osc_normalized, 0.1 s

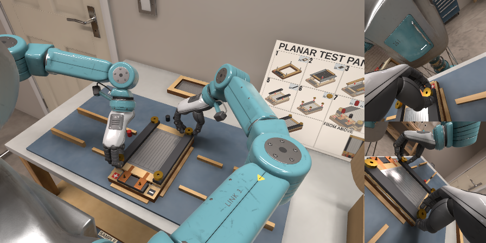R 576 -67 69, 0 0 -100, -9 100 0, 25, tips 15 27 124, 24 67 125, 6 67 126. L 388 55 69, 0 0 -100, 93 37 0, 18, tips 15 -30 124, 24 -62 125, 6 -64 125. Base. Camera 64 -313 614, 66 35 -67, 47 -88 0

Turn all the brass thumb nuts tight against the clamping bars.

[0.001, -0.002, 0.000, -0.001, 0.000, -0.031, 0.61, 0.000, -0.027, 0.001, 0.000, -0.011, 0.000, 0.000, -0.011, 0.000, 0.000, 0.000, 0.030, -0.001, 0.000, 0.170, 0.58, -0.002, 0.009, 0.000, 0.001, -0.006, 0.000, 0.000, -0.006, 0.001, 0.000, 0.000, 0.000]
